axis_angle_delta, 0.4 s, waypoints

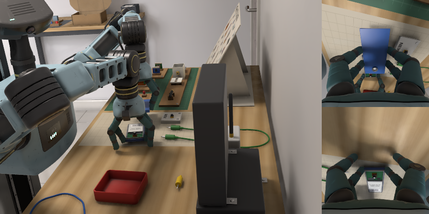R 350 -25 20, 0 2 -100, -97 -23 0, 75, tips 19 -46 131, 19 46 131, -19 29 132, -19 -34 134. L 334 132 58, 2 -10 -99, 97 23 0, 45, tips 19 30 130, 19 -32 131, -19 -32 131, -19 30 131. Base. Camera 679 -940 517, -24 89 -39, 97 22 -9

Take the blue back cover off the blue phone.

right position: 0.0 0.1 -0.2; rotation: -0.97 -0.26 -0.01 8.0; gripper: 7.6; thumb: 0.0 0.0 0.0; index: 0.0 0.1 0.0; middle: 0.0 -1.9 -0.5; ring: 0.0 1.8 -0.2
left position: 1.0 10.0 0.3; rotation: 0.99 0.17 -0.02 3.8; gripper: 3.0; thumb: 0.0 -3.6 -1.6; index: 0.0 5.5 -3.5; middle: 0.0 5.5 -3.5; ring: 0.0 -5.3 -3.4
base: 0.0 0.0 0.0
